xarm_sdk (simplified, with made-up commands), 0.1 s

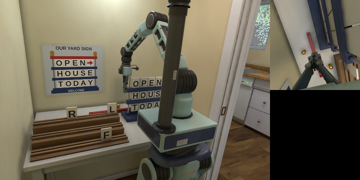R 579 51 181, 0 0 -100, -100 -1 0, 0. Base. Camera -571 482 572, 87 -39 -30, -39 -92 6
arm.set_servo_cartesian([578.7, 51.5, 181.3, -179.9, 0.1, -89.3])
arm.set_gripper_position(0)
base.move(0.0, 0.0, 0.0)

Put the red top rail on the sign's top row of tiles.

arm.set_servo_cartesian([579.2, 53.1, 180.1, -180.2, -0.2, -89.4])
arm.set_gripper_position(1)
base.move(0.0, 0.2, 0.0)
